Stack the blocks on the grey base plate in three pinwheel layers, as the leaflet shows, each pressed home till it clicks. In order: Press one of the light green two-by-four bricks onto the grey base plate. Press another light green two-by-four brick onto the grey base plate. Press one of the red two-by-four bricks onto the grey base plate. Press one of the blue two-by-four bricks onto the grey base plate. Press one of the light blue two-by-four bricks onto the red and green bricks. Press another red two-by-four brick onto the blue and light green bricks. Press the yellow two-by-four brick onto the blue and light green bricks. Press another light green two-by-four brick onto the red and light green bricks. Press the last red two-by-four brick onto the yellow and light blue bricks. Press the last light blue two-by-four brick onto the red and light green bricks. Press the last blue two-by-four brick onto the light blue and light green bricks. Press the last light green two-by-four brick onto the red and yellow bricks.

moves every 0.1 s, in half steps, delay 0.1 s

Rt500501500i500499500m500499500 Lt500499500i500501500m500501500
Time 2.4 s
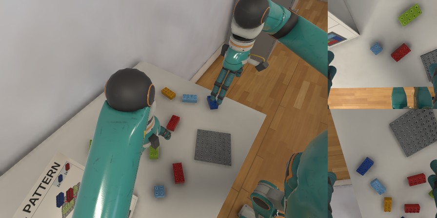C553 R551616358500600500436500423126t500425646i512574647m488574647e600590403 L490614298500600501564500577126t500575645i512426647m488426647e482589231

R496500498500502500500t500509500i500491500m500491500 L502504496500498500500t500491500i500509500m500509500
R489500494500504500500t500512500i500488500m500488500e494486495 L502508492500492500500t500488500i500512500m500512500e500494487
R469500482500512500500t500511500i500489500m500489500e483472489 L507522477500480500500t500489500i500511500m500511500e504494466
R444500469500522500500t500508499i500490499m500490499e468458475 L515540458499464502500t500492500i500511500m500511500e512496443
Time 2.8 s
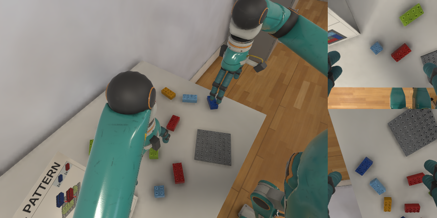C553 R549616357500600500434500425111t500435646i512563647m488563647e599589403 L490615297499600501560500580112t500565646i512436647m488436647e482589230

R423502458500530500500t500507500i500489500m500489500e453446460 L520558443497448501500t500493500i500511500m500511500
R408506452499536502500t500506500i500489500m500489500e447442450 L523572433498438499500t500494500i500511500m500511500
R402520449498538504500t500506500i500488500m500488500e436460440 L526580428498434499500t500494500i500511500m500511500
R399538448498540504500t500507500i500489500m500489500e429490436 L527580426498432499500t500494500i500511500m500511500
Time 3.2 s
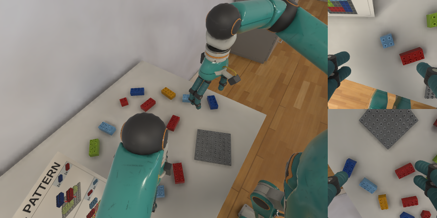C553 R531617348500600500418500443091t500443646i512551647m488551647e589578394 L494629284499600499524501597091t500557646i512449647m488449647e486589215

R399560448499540502500t500508500i500489500m500489500 L524578431498438499500t500493500i500511500m500511500
R399570448501540503500t500508500i500488500m500488500 L520566440498446499500t500492500i500511500m500511500
R401580449500540504500t500509500i500488500m500488500 L516552456498460499500t500491500i500512500m500512500
R400584446498540504500t500509500i500495500m500495500 L508534475500478500500t500491500i500505500m500505500
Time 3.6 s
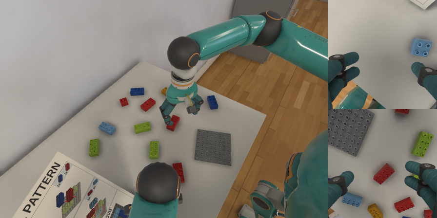C553 R509630337499600500405499470068t500452646i512538647m488538647e573580379 L500645270500600497480503598070t500549646i512461647m488461647e495583198

R407582450499536502500t500509500i500495500m500495500 L503518490500492500500t500491500i500505500m500505500
R418574458501532503500t500510500 Lt500491500i500503500m500503500
R441556470500524504500t500502499i500496499m500496499 Lt500500499
R469538482498514504500t500511498i500490498m500490498 L499500502500500500500t500493498i500508498m500508498
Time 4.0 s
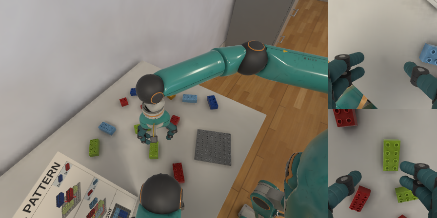C553 R490646327498600500400498495051t500463646i512532647m488532647e560589358 L500649267501600497474503596053t500538646i512467647m488467647e497581195

R488522494499506502500t500502500i500498500m500498500 Lt500495500i500501500m500501500
Rt500510498i500495499m500495499 Lt500495500
R498502499t500500501i500505501m500505501 Lt500497500i500501500m500501500
Lt500498500i500499500m500499500
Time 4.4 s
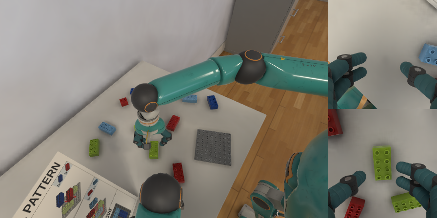C553 R487650326497600500400497500039t500470644i512526646m488526646e558593353 L500649268501600497474503596047t500534645i512470647m488470647e497581195

Lt500499500
R500508500
R500520500
R498532499
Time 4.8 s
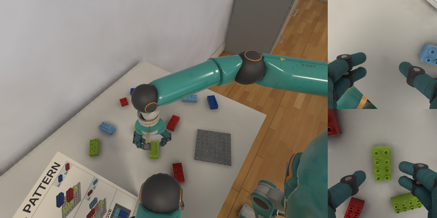C553 R487651326497600500400497500046t500468646i512531647m488531647e558593353 L500649268501600497474503596045t500532645i512470647m488470647e497581195

R497540501t500501500i500499500m500499500
R499538502t500503500i500498500m500498500
R500528500t500509498i500493499m500493499
R500514500t500504499i500497499m500497499
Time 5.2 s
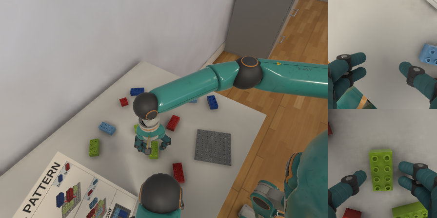C553 R487659326497600500400497499043t500470646i512530647m488530647e558597352 L500649268501600497474503596045t500532645i512470647m488470647e497581195

R500506500t500510497i500492498m500492498
Rt500497501i500501501m500501501
Rt500502501i500497501m500497501
Rt500497502i500491501m500491501
Rt500509498i500493498m500493498
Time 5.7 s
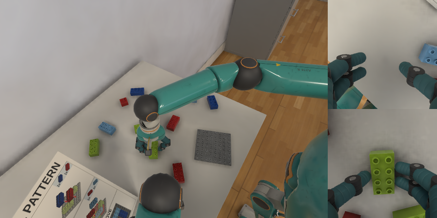C553 R487660326497600500400497499034t500475645i512525646m488525646e558599352 L500649268501600497474503596045t500532645i512470647m488470647e497581195

Rt500520493i500486495m500486495
Rt500528488i500484493m500484493
Rt500525489
Rt500525490i500482494m500482494
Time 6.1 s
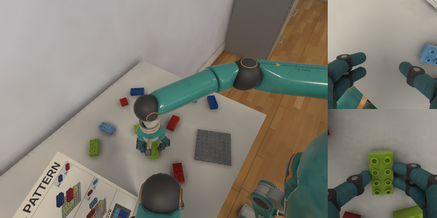C553 R487660326497600500400497499026t500478645i512521646m488521646e558599352 L500649268501600497474503596045t500532645i512470647m488470647e497581195

Rt500524490
hold
R500498500
R500488500
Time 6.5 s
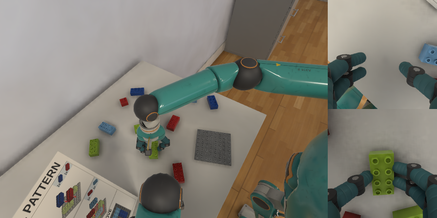C553 R487660326497600500400497499025t500479644i512521646m488521646e558599352 L500649268501600497474503596045t500532645i512470647m488470647e497581195

R500476500500498500500
R504462500500496500500
R514454503500492500500
R537460508500476500500
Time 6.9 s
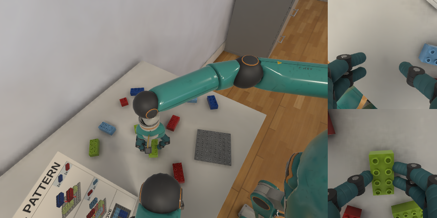C553 R487655326497600500400497498026t500479644i512521646m488521646e558596353 L500649268501600497474503596045t500532645i512470647m488470647e497581195

R565474513500458500500e529480578
R589488519500442500500 L498496508
R603496522498432499500 L495492518
R614500523499424497500 L487488543
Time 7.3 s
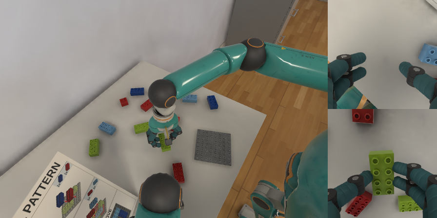C553 R500649328497600499405497470025t500479644i512521646m488521646e565592369 L500649268501600498474503596045t500532645i512470647m488470647e497582195

R619502523499420497500e562502584 L478486569
R620506524499420497500e566502577 L470490593
R620510524499420497500e568506569 L468496605e449556611
R611516521499426497500e565508558 L465500610
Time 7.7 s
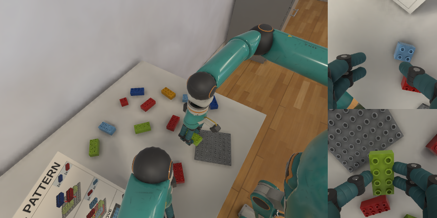C553 R526649333498600498437497422025t500479644i512521646m488521646e578593388 L496646282501600498474503596046t500532645i512470647m488470647e487593209

R592522518499438497500 L464502612
R562522512500458496500 L464502612
R533518506499478497500 L464502612
R512510502501492498500 L464502610e500490604
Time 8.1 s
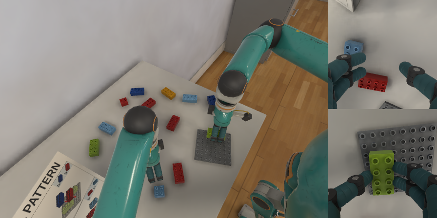C553 R546653337500600497478497403025t500479644i512521646m488521646e590595398 L488646307502600497474503596046t500532645i512470647m488470647e481601235

R502504501501498498500 L464502610e508482606
R500500500 L463500611e517490606
L464504610
L466508600
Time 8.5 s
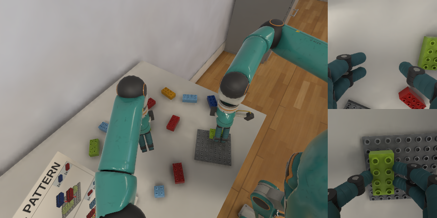C553 R547654337501600497482497402025t500479644i512521646m488521646e591596398 L480646331502600497474504596046t500532645i512470647m488470647e483600259

L472512585
L480514555
L488512528
L493506510
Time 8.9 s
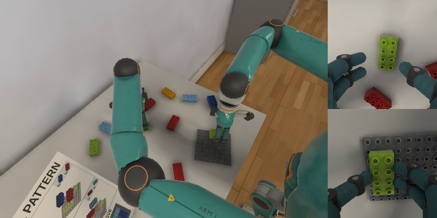C553 R547655337501600497482497402025t500479644i512521646m488521646e591596398 L475648349502600496474504596046t500532645i512470647m488470647e490599278

hold
hold
hold
R501502498 L501512498
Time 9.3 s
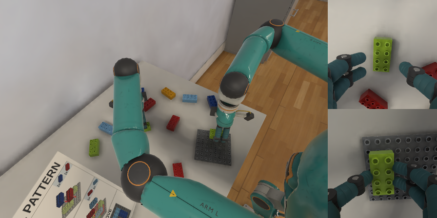C553 R547654337501600497482497402025t500479644i512521646m488521646e591596398 L474649350501600497474503596046t500532645i512470647m488470647e490599279

R502502496 L501526498
R502504496 L501538498500502500500
R502506496499502502500 L503540499t500496500i500503500m500503500
R502512496 L503532499t500495499i500504499m500504499
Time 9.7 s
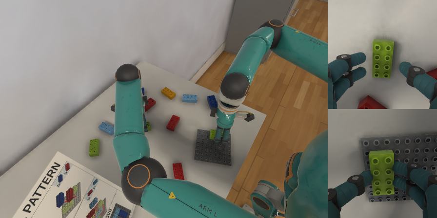C553 R548655336501600497481497402025t500479644i512521646m488521646e591596398 L474655350501600497474503597045t500532645i512470647m488470647e490602279

R501514498 L503522499502500501500t500498500i500503500m500503500
R500512500 L500512500t500491500i500510500m500510500
R500512500 Lt500489501i500511501m500511501
R500514500498500499500 Lt500489500i500511500m500511500
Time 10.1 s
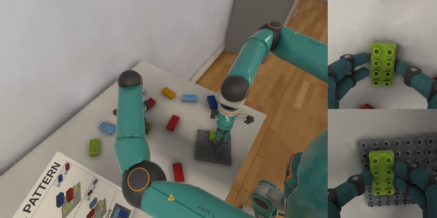C553 R548658336500600497481497402025t500479644i512521646m488521646e591598398 L475659350501600498474502597032t500525645i512476647m488476647e490605278

R502518501 Lt500494498i500505498m500505498
R502524501 Lt500484493i500512495m500512495
R502530501498500499500 Lt500476488i500517492m500517492
R502530501 Li500518493m500518493
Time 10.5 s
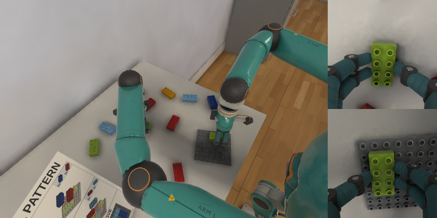C553 R548659336500600496481496402025t500479644i512521646m488521646e591599398 L475659350500600498474502597026t500522645i512479647m488479647e490605278

R502532501498500499500 Lt500475489i500520493m500520493
R502534501
hold
hold
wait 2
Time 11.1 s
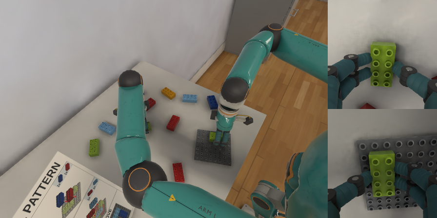C553 R548660336499600495481495402025t500479644i512521646m488521646e592600399 L475659350500600498474502597025t500521645i512479646m488479646e490605278

L496502503
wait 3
R500520500t500512496i500490497m500490497
R500512500t500501500i500499500m500499500
R500506500t500499500i500501500m500501500 L497500501
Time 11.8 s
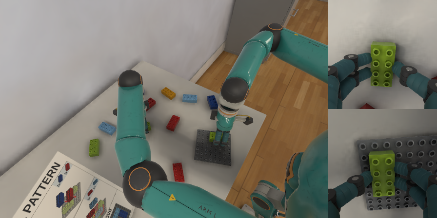C553 R548660336499600495481495402025t500479644i512522646m488522646e592600399 L475659350500600498474502597025t500521645i512479646m488479646e490605278

R500502500t500498500i500502500m500502500
R500500500
R500498500 L500498500
R500488500 L500490500
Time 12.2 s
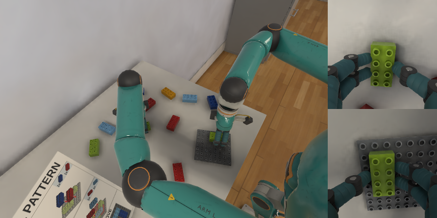C553 R548660336500600495481495402031t500476644i512524646m488524646e592600399 L474659350501600498474502597025t500521645i512479646m488479646e490605278

R500476500 L500476500
R500462504 L504460497
R501452512t500495500i500505500m500505500 L511452497500502500500
R499456538500498500500t500493501i500506500m500506500 L530458486498506499500
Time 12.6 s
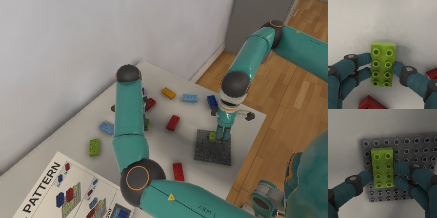C553 R548653337500600495481495402031t500476644i512524646m488524646e592597399 L475652350500600498475502597025t500521645i512479646m488479646e490602278

R499466567i500506501m500506501 L553470476498512499500
R500482597t500496502 L577484465498516499500
R500494617501498498500e571488532 L594494458498518499500
R500500626501496498500t500498501 L600500455498520499500e486498466
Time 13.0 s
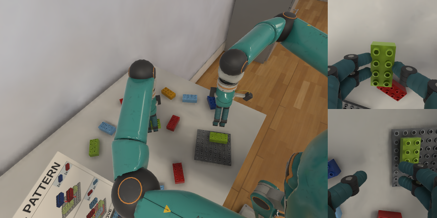C553 R548647353500600495482495402044t500469645i512530647m488530647e601593404 L488646344500600498484502599025t500521645i512479646m488479646e487600272

R499502628t500499500 L603500454498522499500e490486472
R501502629502498501500 L604500452496522498500e495490484
R501500629502496501500 L603500454497522496500e498498495
R499502628 L603504454497522496500e501502503
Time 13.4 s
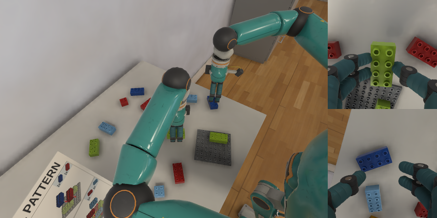C553 R548647382500600495484495401045t500468646i512531647m488531647e616592409 L511646333499600497500503600025t500521645i512479646m488479646e485598266

R498500630502498501500 L603504454498520499500
R498500630 L593506460498518499500t500476490i500521492m500521492
R500502626503496499500 L576512467498516499500
R498502625 L549514478499510497500
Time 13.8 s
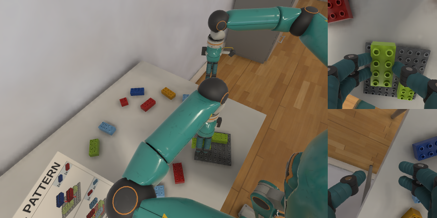C553 R548647410501600495486495401046t500468646i512531647m488531647e622592411 L531648324498600496515504599025t500521645i512479646m488479646e485599268

R497504623502498501500 L525510491499504497500
R498510614504498502500 L511506497498502499500
R497514593 L503502499498502499500
R497512559502498501500
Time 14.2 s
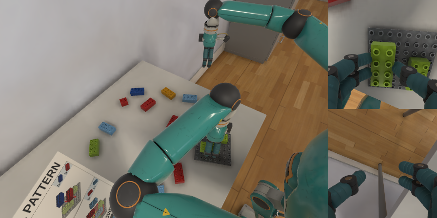C553 R548649436501600496487496401046t500468646i512531647m488531647e617594410 L537649322499600495519505598025t500521645i512479646m488479646e486601270

R497510528
R497506510
hold
hold
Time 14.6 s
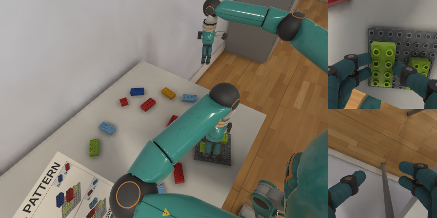C553 R548651442501600496488496401046t500468646i512531647m488531647e613596409 L536649322499600495519505598025t500521645i512479646m488479646e486601270

hold
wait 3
L503500499
hold
hold
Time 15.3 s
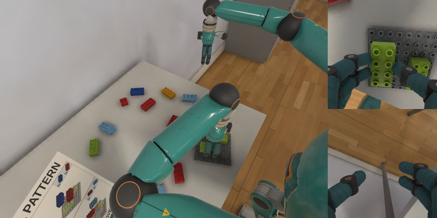C553 R548651442501600497488497401046t500468646i512531647m488531647e613596409 L537649322499600495519505598025t500521645i512479646m488479646e486601270

hold
L500506500502500501500
L499512502
L499520502503500499500
L500524500
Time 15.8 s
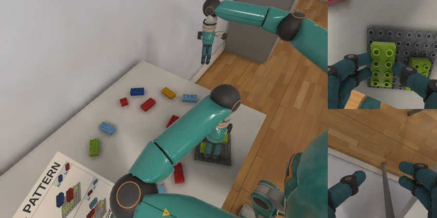C553 R548651442501600497488497401046t500468646i512531647m488531647e613596409 L537651322499600496519504598025t500521645i512479646m488479646e486601270

L500524500
L500520500
L500514500
L500512500
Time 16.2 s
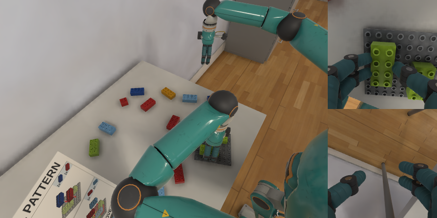C553 R548651442501600497488497401046t500468646i512531647m488531647e613596409 L537656322499600497519503598025t500521645i512479646m488479646e486605269

L500514500
L500516500499500502500
L498524499497500501500
L498530499
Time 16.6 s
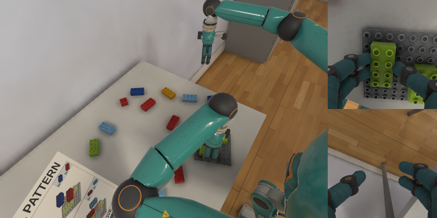C553 R548650442501600497488497401046t500468646i512531647m488531647e613596409 L537657322499600497519503598025t500521645i512479646m488479646e486606269

L498530499
L499532497497500501500
hold
L497532496
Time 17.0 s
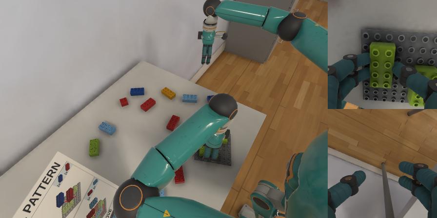C553 R548650442501600497488497401046t500468646i512531647m488531647e613596409 L537658322498600497519503598025t500520644i512478646m488478646e486606270

hold
hold
L498522499t500488496i500511497m500511497
L500510500t500499500i500501500m500501500
L500504500t500501500i500499500m500499500
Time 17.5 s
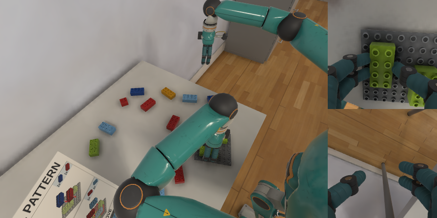C553 R548651442501600497488497401046t500468646i512531647m488531647e613596409 L537658322498600496519504598026t500521644i512478646m488478646e486606270

L500500500498500499500t500503500i500498500m500498500
Lt500502500
L500498500
L499488502
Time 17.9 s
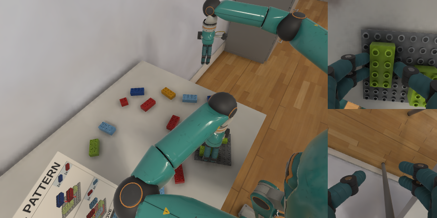C553 R548651442501600497488497401046t500468646i512531647m488531647e613596409 L537658322499600495519505598031t500523644i512475646m488475646e486606270

L499476502
L498462504500502500500
L495452504500508500500t500505500i500496500m500496500
L485454517500526500500t500507501i500494500m500494500
